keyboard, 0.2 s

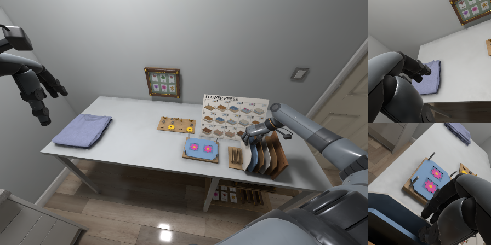R 363 611 481, 1 100 -1, -98 1 18, 13, tips 17 32 124, 25 62 125, 6 61 124, -13 40 67. L -317 197 272, 0 100 0, 37 0 -93, 96, tips 17 13 122, 29 -106 123, 6 -107 125, -18 -107 121. Base. Head -22 43. Camera 774, 0 69 73, 100 0 0

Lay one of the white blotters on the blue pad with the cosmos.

R> f1 w1 x1
